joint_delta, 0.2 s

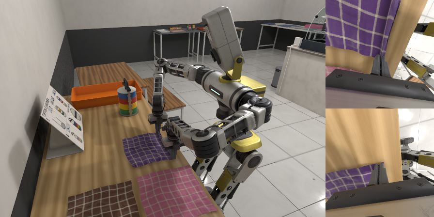R joints 96 59 -125 124 -105 64 -22, 335 -236 17, 1 0 -100, -100 0 -1, 2. L joints 83 17 -106 109 77 -75 4, 335 14 17, 0 0 -100, -100 0 0, 2. Torso joints 395. Base. Camera 673 785 760, -30 -83 -48, -94 34 0

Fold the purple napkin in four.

R496499498498496498502498 L497498497497498500501498 B500500500
